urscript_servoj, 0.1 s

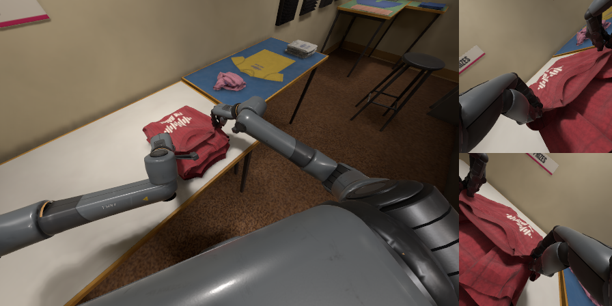R joints 16 41 -26 111 43 -46 4, 615 -144 112, 27 20 -94, 76 55 34, 0, tips 17 37 125, 24 53 126, 6 54 126, -13 48 121. L joints 51 53 -83 125 -2 -84 102, 534 70 122, 36 3 -93, -93 -9 -36, 0, tips 16 -38 124, 24 -50 125, 6 -51 125, -13 -47 121. Torso joints 685. Base. Head -20 55. Camera 118 -25 609, 54 -20 -82, -34 -94 0
servoj([0.2848, 0.7183, -0.4461, 1.9343, 0.7442, -0.8012, 0.0646]) # right
rq_move(255) # right
set_thumb([0.017, 0.037, 0.125]) # right
set_index([0.024, 0.053, 0.126]) # right
set_middle([0.006, 0.054, 0.126]) # right
set_ring([-0.013, 0.048, 0.121]) # right
servoj([0.8873, 0.9252, -1.4490, 2.1775, -0.0429, -1.4635, 1.7759]) # left
rq_move(255) # left
set_thumb([0.016, -0.038, 0.124]) # left
set_index([0.024, -0.050, 0.125]) # left
set_middle([0.006, -0.051, 0.125]) # left
set_ring([-0.013, -0.047, 0.121]) # left
set_torso([0.685])
set_base([0.000, 0.000, 0.0000])
set_head([-0.3516, 0.9604])

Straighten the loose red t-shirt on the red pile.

servoj([0.2716, 0.7205, -0.4451, 1.9408, 0.7412, -0.7950, 0.0624]) # right
set_thumb([0.022, 0.075, 0.106]) # right
set_index([0.022, 0.030, 0.115]) # right
set_middle([0.006, 0.042, 0.119]) # right
set_ring([-0.012, 0.048, 0.121]) # right
servoj([0.8865, 0.9225, -1.4484, 2.1880, -0.0438, -1.4768, 1.7748]) # left
set_thumb([0.022, -0.072, 0.107]) # left
set_index([0.022, -0.029, 0.114]) # left
set_middle([0.006, -0.040, 0.119]) # left
set_ring([-0.012, -0.047, 0.121]) # left
